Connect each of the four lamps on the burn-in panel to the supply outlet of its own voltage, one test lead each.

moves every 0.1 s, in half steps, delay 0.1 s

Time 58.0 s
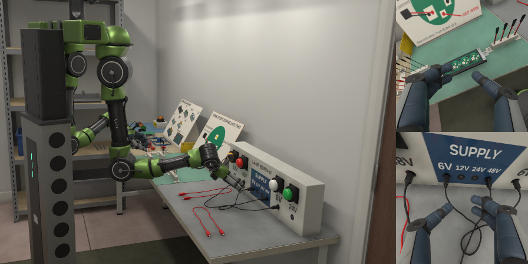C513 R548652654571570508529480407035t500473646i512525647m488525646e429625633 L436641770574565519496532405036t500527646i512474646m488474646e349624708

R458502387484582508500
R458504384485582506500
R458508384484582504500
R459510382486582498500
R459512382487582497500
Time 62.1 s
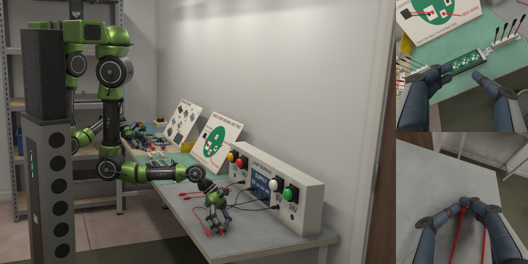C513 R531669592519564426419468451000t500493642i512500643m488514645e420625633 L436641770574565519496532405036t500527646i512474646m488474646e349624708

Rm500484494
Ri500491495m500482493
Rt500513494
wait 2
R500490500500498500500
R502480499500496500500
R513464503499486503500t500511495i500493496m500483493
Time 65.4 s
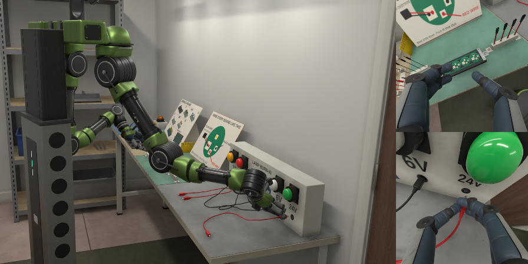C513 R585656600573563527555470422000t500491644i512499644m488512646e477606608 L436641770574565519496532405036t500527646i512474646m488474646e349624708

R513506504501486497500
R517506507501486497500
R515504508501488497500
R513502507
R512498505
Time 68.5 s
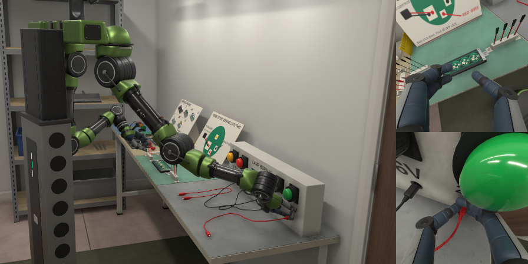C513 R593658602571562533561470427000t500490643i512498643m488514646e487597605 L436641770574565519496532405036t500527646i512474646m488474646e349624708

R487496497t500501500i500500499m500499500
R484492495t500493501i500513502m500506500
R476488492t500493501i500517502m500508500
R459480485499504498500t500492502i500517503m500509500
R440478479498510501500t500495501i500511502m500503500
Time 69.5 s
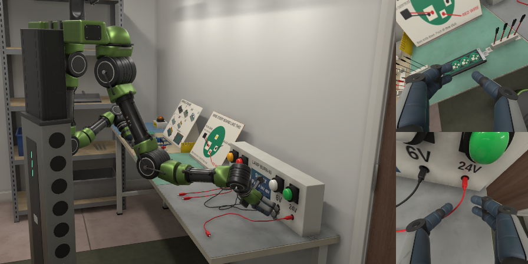C513 R571655597574567505535468412035t500474645i512525646m488526646e459618616 L436641770574565519496532405036t500527646i512474646m488474646e349624708

R392502499492584506500
R390502500491584505500
R389502499490584503500
R387504500491584500500
R386506498492584497500
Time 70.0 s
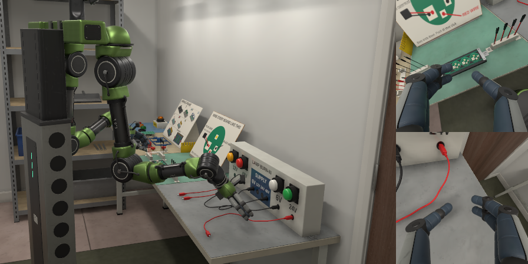C513 R549656596560569460482463409035t500473645i512525646m488526646e432625630 L436641770574565519496532405036t500527646i512474646m488474646e349624708

R385508496494584492500
R385510496495580489500
R393510494498574488500
R405512490500564487500
R422512488503554487500
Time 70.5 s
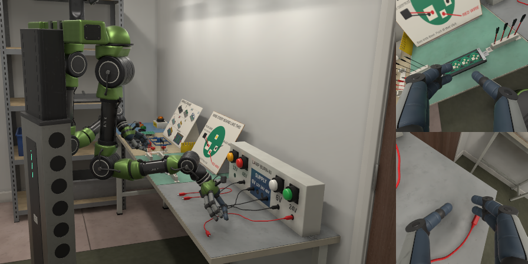C513 R526658594534565432435463433035t500473645i512525646m488526646e411624635 L436641770574565519496532405036t500527646i512474646m488474646e349624708

R435516486502542490500
R456516489501530493500
R472516490500518496500
R485512492501510497500
hold
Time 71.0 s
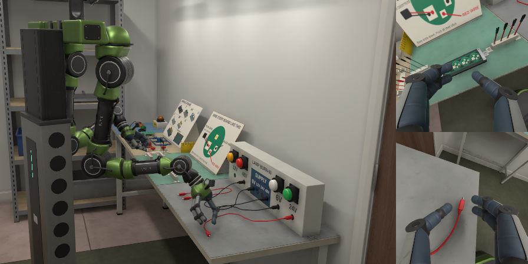C513 R517661592522564426421468448035t500473645i512525646m488526646e405623635 L436641770574565519496532405036t500527646i512474646m488474646e349624708

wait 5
R499500498
hold
hold
R501506497t500504500i500496500m500496500
R502512495
R503520489t500504500m500496500
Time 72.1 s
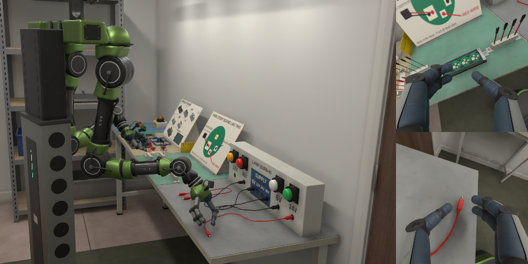C513 R517662592522564426420468449032t500475645i512524646m488524646e405623636 L436641770574565519496532405036t500527646i512474646m488474646e349624708

R504526487t500504500i500496500m500496500
R504528487t500504500i500496500m500496500
R503528487501500502500t500504500i500496500m500496500
R503522492t500501500i500499500m500499500
R500518496t500508497i500494498m500494498
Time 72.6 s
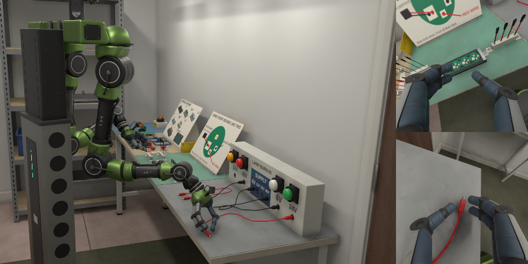C513 R518667589521564426420468449021t500481645i512518646m488518646e407623636 L436641770574565519496532405036t500527646i512474646m488474646e349624708

Rt500502500i500499500m500498500
Rt500508497i500494498m500494498
Rt500512496i500490497m500490497
Rt500510496i500491497m500492497
Rt500511495i500490497m500489496
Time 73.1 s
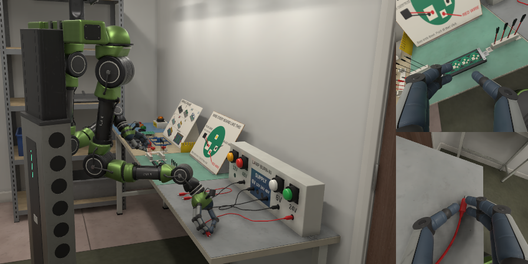C513 R518669589521564426421467449003t500491642i512509643m488513645e407623636 L436641770574565519496532405036t500527646i512474646m488474646e349624708

Rt500511495i500492497m500487495
Rt500511495m500486495
Rt500512495i500495498m500483494
hold
Ri500496499m500482493
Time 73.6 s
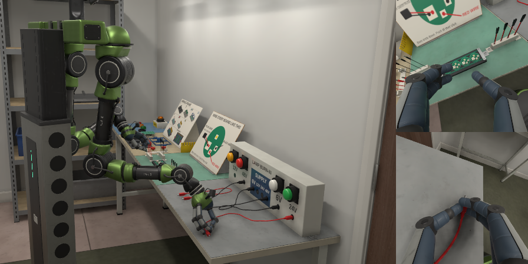C513 R518669589521564426421467449000t500493641i512502641m488513645e407623636 L436641770574565519496532405036t500527646i512474646m488474646e349624708

Rt500512495i500496499
Ri500495498m500481492
R499496498
R499484498
R507468510500492500500
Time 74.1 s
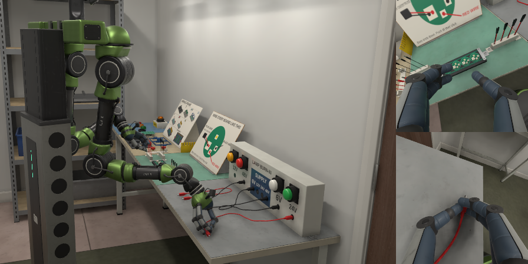C513 R518669589521565427421467449000t500493642i512501641m488513645e407623636 L436641770574565519496532405036t500527646i512474646m488474646e349624708

R520452530502478499500t500508497i500499500m500484494
R536448558503458501500t500502500i500504502m500489496
R551450582505440502500t500501500
R562456599506426504500t500502499m500490496
R568464607509418504500t500506498i500500501m500488496
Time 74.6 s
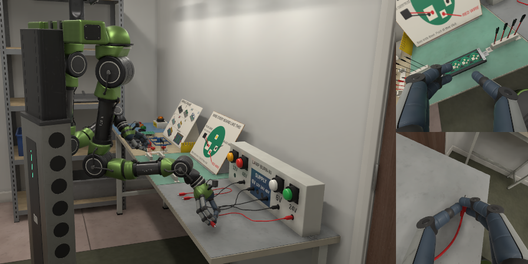C513 R526659601540566437439468427001t500491643i512505643m488512646e408623635 L436641770574565519496532405036t500527646i512474646m488474646e349624708

R572470609511414503500t500509496i500497499m500488495
R576478612512412501500t500512495i500495498m500486495
R576484612514412497500t500513494i500495497m500484493
R576490612517412494500t500514493i500494497m500482492
R577494611518414491500t500514492m500480490
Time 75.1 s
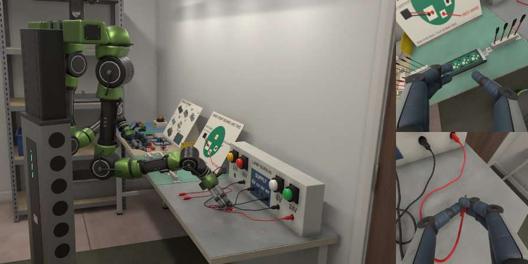C513 R540655622565570470486472405000t500493643i512502642m488513646e419625634 L436641770574565519496532405036t500527646i512474646m488474646e349624708

R576496609518414491500t500515492i500494497m500479490
R574498604515420490500m500478490
R566498594513426491500t500514493
R562500581509438491500
R557500567507450492500
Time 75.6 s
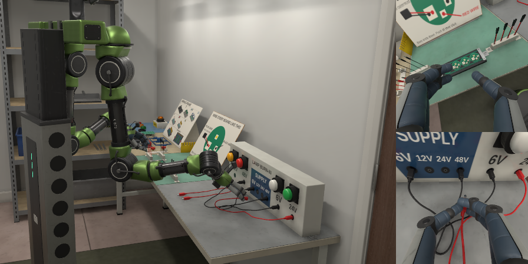C513 R556655644573566517538481410000t500493642i512501642m488513646e439624631 L436641770574565519496532405036t500527646i512474646m488474646e349624708

R548502550504464495500t500512495i500496499m500480491
R535504534504478498500t500506498i500501500m500484493
R523504518t500502500i500504502m500487495
R511502508
R504500503t500504499i500502501
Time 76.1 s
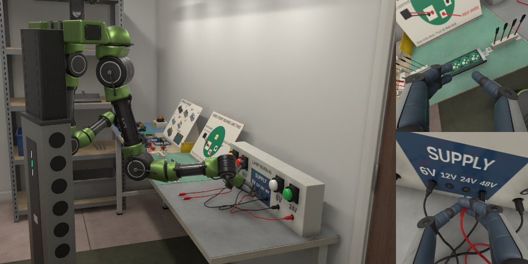C513 R565656653570563534555482419000t500492644i512503643m488513646e450622630 L436641770574565519496532405036t500527646i512474646m488474646e349624708

Rt500506498
hold
hold
R503502501501498497500
R508506503500496496500
